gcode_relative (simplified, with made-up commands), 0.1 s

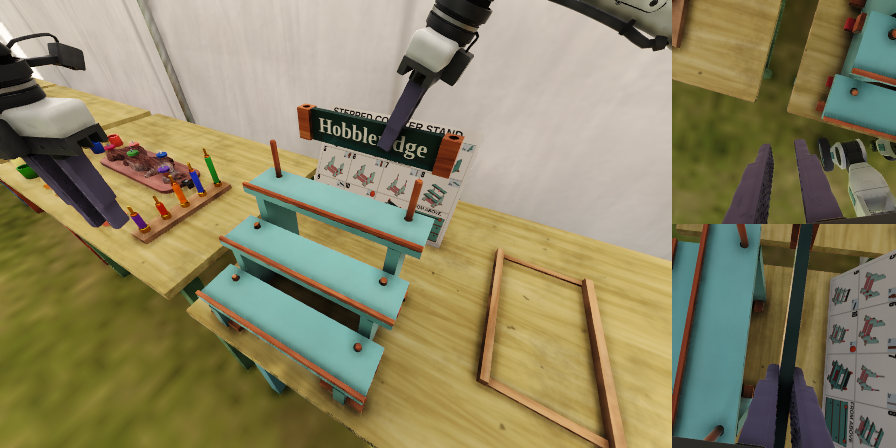R 581 -70 340, 16 30 -94, 88 -48 0, 12. L 412 370 283, 0 1 -100, -4 -100 -1, 23. Base. Head 3 43. Camera 152 4 532, 72 4 -69, 5 -100 0

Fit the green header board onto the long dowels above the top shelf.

T1 G91 G1 X-13.1 Y12.4 Z11.6 A-0.1 B0.0 C0.7 S0.2
